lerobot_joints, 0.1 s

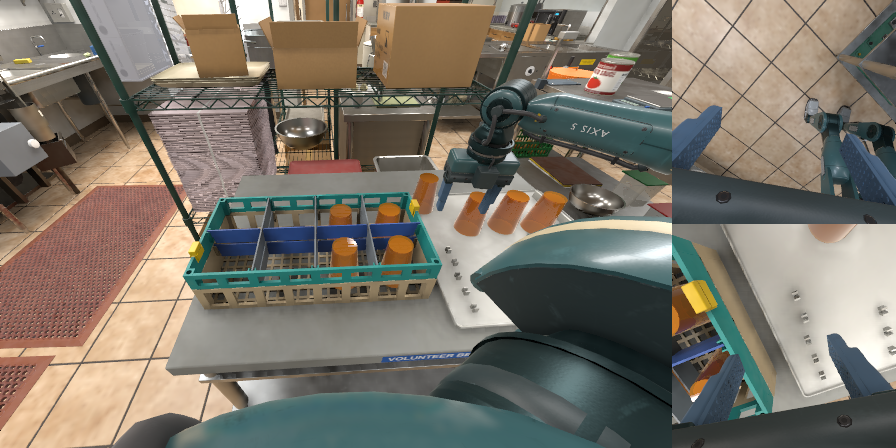R joints 68 102 -66 112 -87 89 50, 315 -507 180, 4 -3 -100, -63 -77 0, 78. L joints 109 83 -91 106 -82 107 -155, 374 433 257, 0 0 -100, 0 -100 0, 110. Torso joints 432. Base. Head -33 42. Camera 99 -46 516, 62 -41 -67, -55 -84 0
{"right_j1.pos": 67.8, "right_j2.pos": 102.4, "right_j3.pos": -65.8, "right_j4.pos": 112.0, "right_j5.pos": -87.1, "right_j6.pos": 88.6, "right_j7.pos": 50.0, "right_grip.pos": 71, "left_j1.pos": 108.9, "left_j2.pos": 82.8, "left_j3.pos": -90.5, "left_j4.pos": 106.2, "left_j5.pos": -82.4, "left_j6.pos": 106.8, "left_j7.pos": -155.4, "left_grip.pos": 100, "t1.pos": 431.7, "forward.pos": 0.0, "left.pos": 0.0, "turn_left.pos": 0.0, "pan.pos": -33.1, "tilt.pos": 41.9}

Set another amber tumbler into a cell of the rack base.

{"right_j1.pos": 70.7, "right_j2.pos": 105.6, "right_j3.pos": -71.2, "right_j4.pos": 105.6, "right_j5.pos": -87.9, "right_j6.pos": 85.1, "right_j7.pos": 40.3, "right_grip.pos": 71, "left_j1.pos": 108.7, "left_j2.pos": 82.9, "left_j3.pos": -90.7, "left_j4.pos": 106.4, "left_j5.pos": -82.5, "left_j6.pos": 106.3, "left_j7.pos": -155.4, "left_grip.pos": 100, "t1.pos": 434.4, "forward.pos": 0.0, "left.pos": 0.0, "turn_left.pos": 0.0, "pan.pos": -33.1, "tilt.pos": 41.9}
